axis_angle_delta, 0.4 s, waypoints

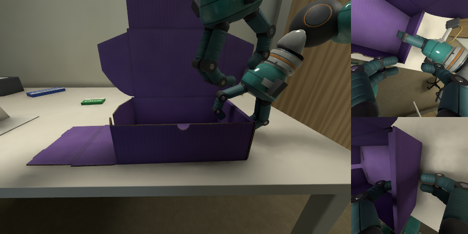R 514 -129 36, 7 50 -87, 14 -86 -48, 42, tips 0 -30 129, 12 29 130, -12 28 130. L 455 -111 157, 19 -34 -92, 36 -85 39, 43, tips 0 31 129, 12 -29 130, -12 -29 130. Base. Head 0 24. Camera 192 0 197, 91 0 -41, 0 -100 0

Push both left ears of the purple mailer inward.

right position: 0.1 -0.2 4.7; rotation: -0.86 -0.07 -0.50 7.0; gripper: 4.2; thumb: 0.0 0.0 0.0; index: 0.0 0.0 0.0; middle: 0.0 0.0 0.0
left position: 0.6 11.3 0.8; rotation: -0.05 0.53 0.84 20.6; gripper: 4.3; thumb: 0.0 0.0 0.0; index: 0.0 0.0 0.0; middle: 0.0 -0.1 0.1
base: 0.0 0.0 0.0
